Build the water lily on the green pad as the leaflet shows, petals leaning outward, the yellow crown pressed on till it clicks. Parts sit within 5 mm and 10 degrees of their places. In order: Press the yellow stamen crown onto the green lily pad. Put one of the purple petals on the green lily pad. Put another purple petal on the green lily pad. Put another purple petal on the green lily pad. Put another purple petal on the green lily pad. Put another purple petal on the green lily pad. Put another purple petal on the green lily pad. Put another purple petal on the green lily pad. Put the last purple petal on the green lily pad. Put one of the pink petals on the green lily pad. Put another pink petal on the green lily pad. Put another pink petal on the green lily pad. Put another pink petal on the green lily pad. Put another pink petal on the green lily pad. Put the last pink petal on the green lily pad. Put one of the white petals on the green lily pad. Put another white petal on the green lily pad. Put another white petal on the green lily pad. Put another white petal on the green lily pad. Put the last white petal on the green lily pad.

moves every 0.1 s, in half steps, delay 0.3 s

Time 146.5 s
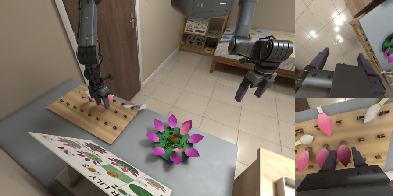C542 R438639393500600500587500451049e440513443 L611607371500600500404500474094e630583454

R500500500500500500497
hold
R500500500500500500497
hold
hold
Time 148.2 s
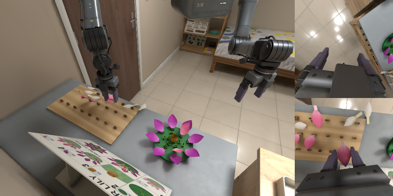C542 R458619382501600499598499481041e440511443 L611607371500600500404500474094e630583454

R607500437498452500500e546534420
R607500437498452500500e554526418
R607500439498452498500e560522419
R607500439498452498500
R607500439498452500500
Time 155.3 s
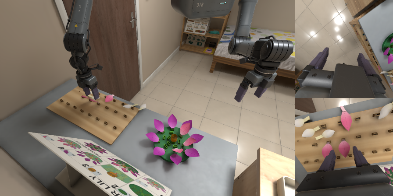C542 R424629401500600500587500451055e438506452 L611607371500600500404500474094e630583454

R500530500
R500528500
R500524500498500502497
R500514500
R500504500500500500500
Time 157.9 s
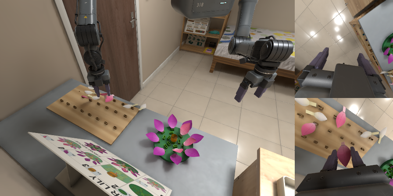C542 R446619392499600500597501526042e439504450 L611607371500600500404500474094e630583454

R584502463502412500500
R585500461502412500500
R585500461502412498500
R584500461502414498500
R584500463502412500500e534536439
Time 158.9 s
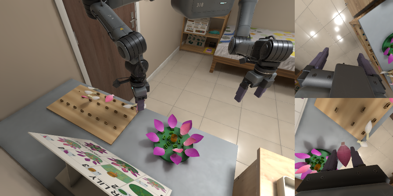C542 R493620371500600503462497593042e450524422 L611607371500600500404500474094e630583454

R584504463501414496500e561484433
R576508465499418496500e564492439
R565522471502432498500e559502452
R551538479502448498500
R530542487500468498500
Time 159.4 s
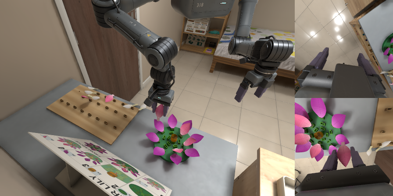C542 R516620361500600504406498534042e466526404 L611607371500600500404500474094e630583454

R511538495500486498500
R502524498
R500514500
R500506500
hold
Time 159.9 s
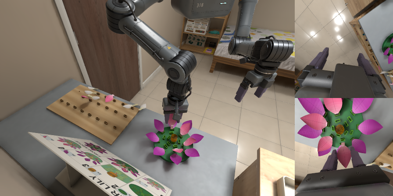C542 R528629356500600505400500492042e478529395 L611607371500600500404500474094e630583454

R500500500
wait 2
R499504496502500502500
R501510494504500501500
R501512494504500499500
R499514496504500499500
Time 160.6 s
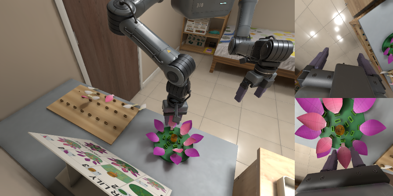C542 R528631356500600505400500492042e478530395 L611607371500600500404500474094e630583454

R500516498
R502516500
R500516500
R500516500
R500510500
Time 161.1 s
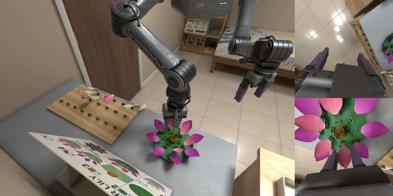C542 R528634355500600509400500493042e481532394 L611607371500600500404500474094e630583454

hold
hold
R498500500500500500509
hold
R500500500
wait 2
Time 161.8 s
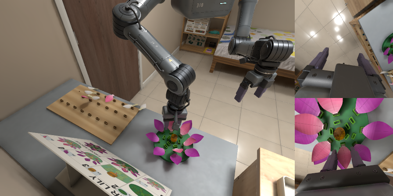C542 R528637355500600508400500492042e482533394 L611607371500600500404500474094e630583454

hold
R500478498
R496456499500504500504
R475446506498522502500
R451450519499544504500
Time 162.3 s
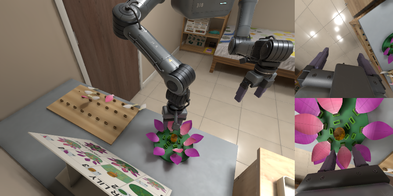C542 R528637355500600509400500492051e482533394 L611607371500600500404500474094e630583454

R427470533499566504500
R413490542499578506500
R408500545499582506500
R408500545499584506500
R406500546499586504500
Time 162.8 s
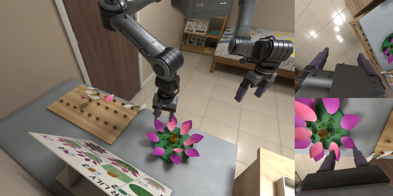C542 R515626360500600507405498531055e470528400 L611607371500600500404500474094e630583454

R408500545497586505500
R406500546497584505500
R408500545499584504500
R408500545499584504500
R408500545499584504500
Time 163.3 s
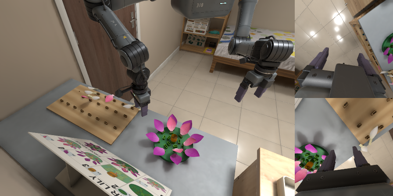C542 R490626372500600505458495590055e452524419 L611607371500600500404500474094e630583454

R406500546499584504500
R407498543497584503500
R407498543497586503500
R408500545498584502500
R408500545498584502500e488478548
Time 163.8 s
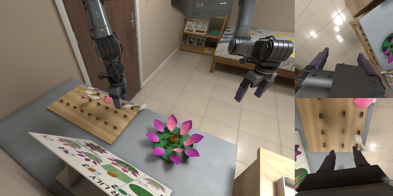C542 R464625384500600504536496593055e442516436 L611607371500600500404500474094e630583454

R406498546498584502500e490484547
R405498544498584502500e492486545
R407500543498584502500
R410500545498582500500
R413500542496580501500
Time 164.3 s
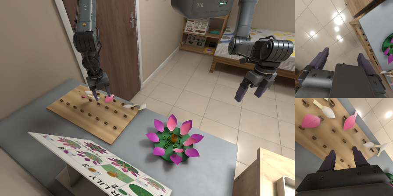C542 R438625396500600502593499538055e438508451 L611607371500600500404500474094e630583454

R422500538498570502500
R439502530498556500500
R457508520498540500500
R472514512500526502500
R487514505500512500500
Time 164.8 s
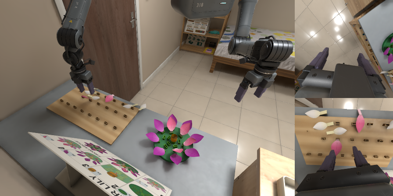C542 R414625407500600501594500466055e437506458 L611607371500600500404500474094e630583454

R497510503
R500506500
R500504500
hold
hold
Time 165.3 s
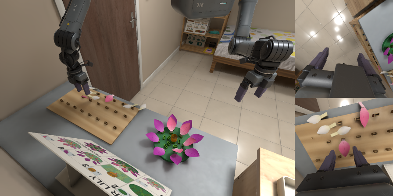C542 R409628409500600500587500451055e437507457 L611607371500600500404500474094e630583454

hold
R502514500
R502530500498500502497
R502534500
R500530500
R500528500
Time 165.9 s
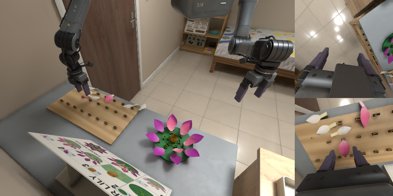C542 R409630409500600500587500451055e438508456 L611607371500600500404500474094e630583454

R500524500500500500497
R500514500
hold
hold
R500500500500500500497
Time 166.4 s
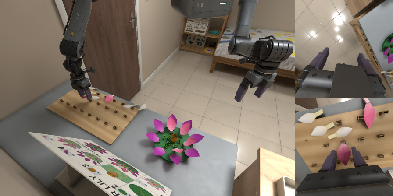C542 R410638409499600499587500451049e438511451 L611607371500600500404500474094e630583454

R500500500500500500496
R500500500500500500497
hold
R500500500500500500497
hold
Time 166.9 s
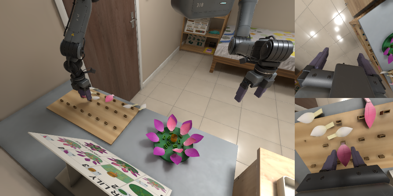C542 R409639409499600499587500451045e438511451 L611607371500600500404500474094e630583454

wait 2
R500476500
R502450500500498500500
R511430493500484500500
R527424484500466500500e497474544
R547450471502440500500
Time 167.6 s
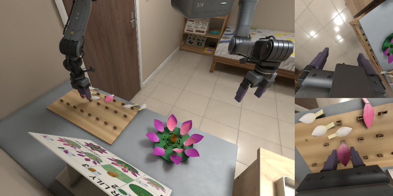C542 R410635409499600499587501451042e438510452 L611607371500600500404500474094e630583454

R563482461502420500500
R571500458502412502500
R569502458502410502500
R569500458502410500500
R569500458502410500500
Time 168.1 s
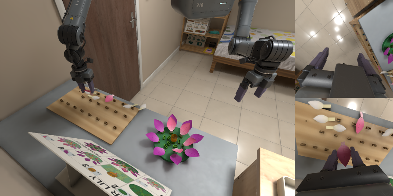C542 R421622403499600499600501500042e437505459 L611607371500600500404500474094e630583454

R569502458502410500500
R569500460502412500500
R569500460502412502500
R569500458502410502500
R569502458502410500500
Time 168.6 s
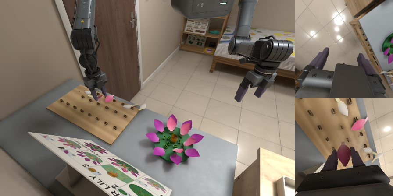C542 R440623391499600500565501576042e438507451 L611607371500600500404500474094e630583454

R567500459504412499500
R569500460504412499500
R571500458502410500500
R569500458502410500500
R567500461502412500500e522524450
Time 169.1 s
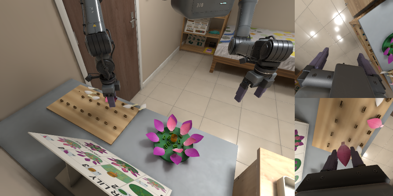C542 R459622380498600501485499599042e441513440 L611607371500600500404500474094e630583454

R567500459502412500500e527522447
R568500456502410502500e531524446
R569502460504410501500e535524445
R569500460504410499500e537516445
R567500459504412499500
